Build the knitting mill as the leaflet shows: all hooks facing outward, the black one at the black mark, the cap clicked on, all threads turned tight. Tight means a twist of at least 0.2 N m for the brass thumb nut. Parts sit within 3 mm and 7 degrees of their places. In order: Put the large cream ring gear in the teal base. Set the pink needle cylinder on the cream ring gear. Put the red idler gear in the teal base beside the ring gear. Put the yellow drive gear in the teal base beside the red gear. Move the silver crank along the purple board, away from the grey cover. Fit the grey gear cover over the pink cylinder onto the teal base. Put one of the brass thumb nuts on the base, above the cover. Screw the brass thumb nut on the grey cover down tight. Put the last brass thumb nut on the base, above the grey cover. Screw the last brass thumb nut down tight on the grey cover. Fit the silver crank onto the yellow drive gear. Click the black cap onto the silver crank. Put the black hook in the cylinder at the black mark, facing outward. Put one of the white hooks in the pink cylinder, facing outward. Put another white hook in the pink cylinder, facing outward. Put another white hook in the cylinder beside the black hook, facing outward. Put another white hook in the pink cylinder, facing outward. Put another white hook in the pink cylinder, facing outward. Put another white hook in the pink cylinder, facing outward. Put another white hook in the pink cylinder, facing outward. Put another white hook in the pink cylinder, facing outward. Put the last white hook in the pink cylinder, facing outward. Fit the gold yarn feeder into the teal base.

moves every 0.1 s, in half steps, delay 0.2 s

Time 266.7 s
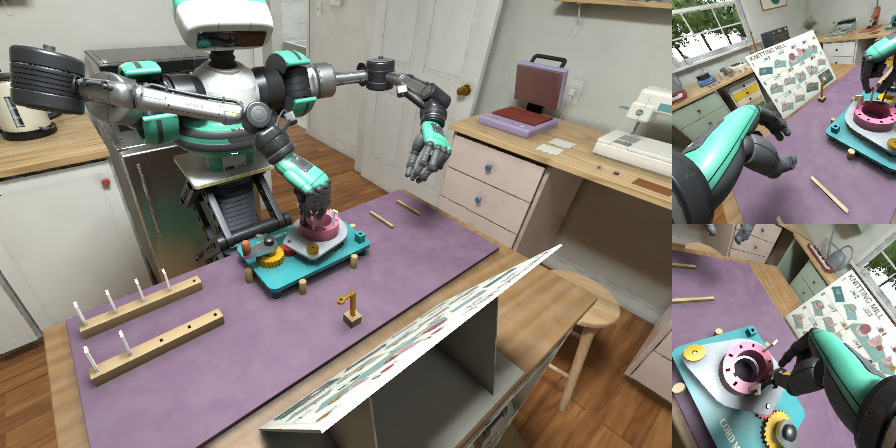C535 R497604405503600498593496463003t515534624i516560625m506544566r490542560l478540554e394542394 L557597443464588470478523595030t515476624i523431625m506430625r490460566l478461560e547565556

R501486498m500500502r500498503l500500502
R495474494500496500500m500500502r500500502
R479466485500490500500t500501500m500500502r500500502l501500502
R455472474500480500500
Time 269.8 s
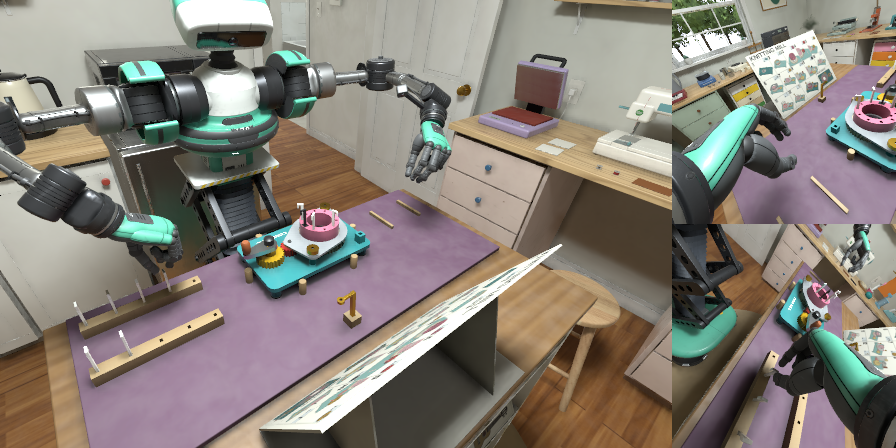C535 R427616373498600499578502563003t515534625i516560625m506543574r490540566l479539559e349566402 L557597443464588470478523595030t515476624i523431625m506430625r490460566l478461560e547565556

R502516497
hold
hold
R501502496
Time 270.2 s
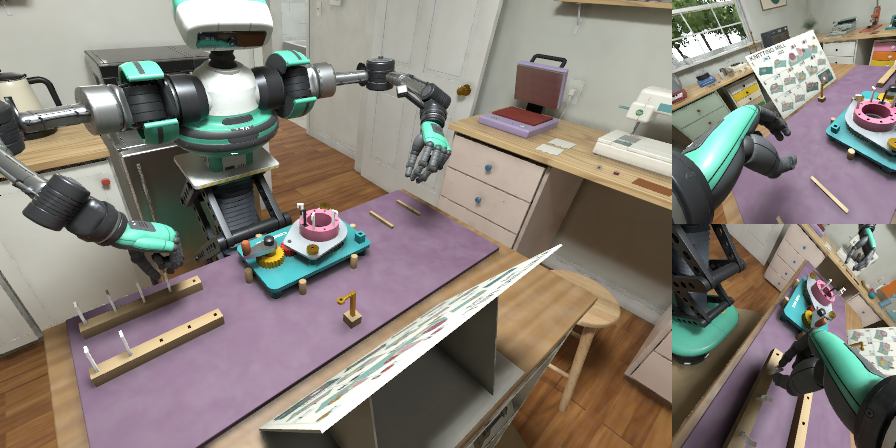C535 R427619373498600499577502564003t515534625i516560625m506543574r490540566l479539559e349565402 L557597443464588470478523595030t515476624i523431625m506430625r490460566l478461560e547565556

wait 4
R501504496
hold
hold
hold
Rt499506500i500496501
hold
Rt500506500i501495500
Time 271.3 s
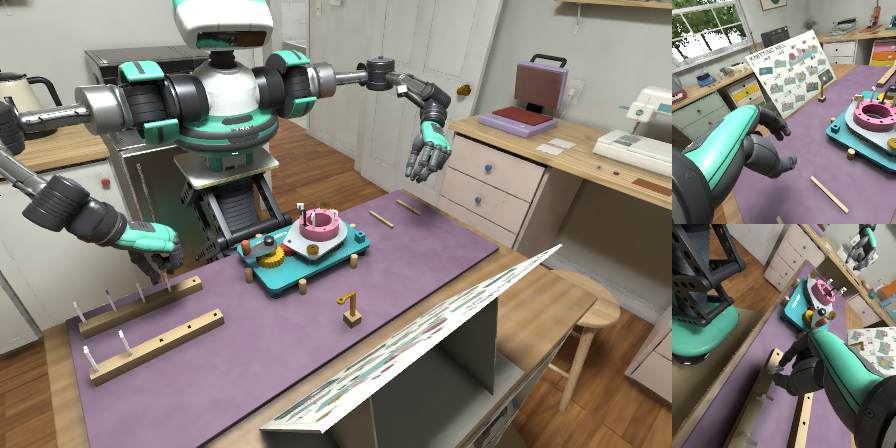C535 R427619373498600499577502564003t515534625i516560625m506543574r490540566l479539559e349566402 L557597443464588470478523595030t515476624i523431625m506430625r490460566l478461560e547565556

Rt500506500i501493499
Rt501505498i501493498r500500499
Rt501508497i501490497m500500497r500500497l500500497
Rl501500497
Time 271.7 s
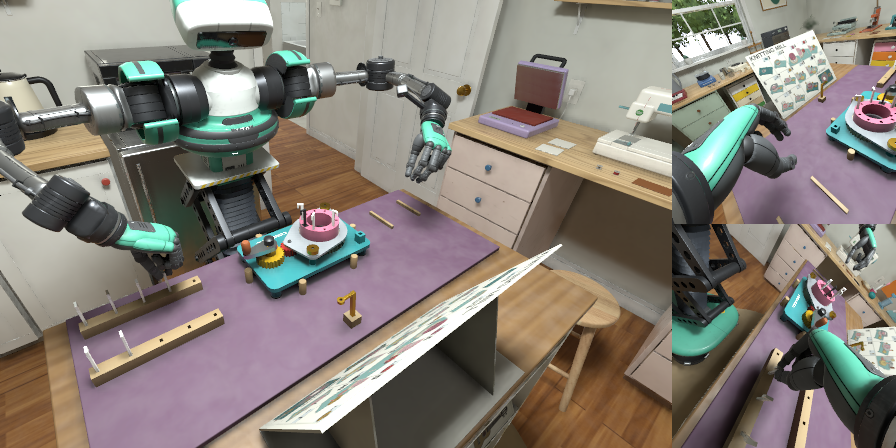C535 R427619373498600499577502564000t515540625i516556626m506543574r490540566l479539559e349566402 L557597443464588470478523595030t515476624i523431625m506430625r490460566l478461560e547565556

Rt501510497i502491497m500500497r500500497
Rt501509497m500500497r500500497l501501498
Rm500500497l500500498
R502492497
